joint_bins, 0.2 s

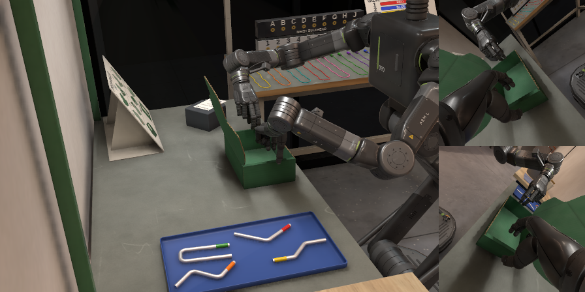R joints 62 39 -56 84 102 -75 -56, 494 -130 953, 0 13 -99, -1 99 13, 56, tips 14 11 124, 24 83 125, 6 82 125, -10 40 67, -22 39 59. L joints 48 24 -26 85 80 -94 -53, 493 116 956, 0 -13 -99, -1 99 -13, 56, tips 15 -11 124, 24 -82 125, 6 -82 125, -10 -40 66, -21 -39 59. Torso joints 320. Base. Camera 897 1403 1646, -16 -88 -44, -98 21 -6

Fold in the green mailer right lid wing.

129 128 129 128 128 127 129 150 128 128 128 128 128 128 128 128 128 128 128 128 128 128 128 129 128 128 128 128 127 129 148 128 128 128 128 128 128 128 128 128 128 128 128 128 128 128 128 128 128 128
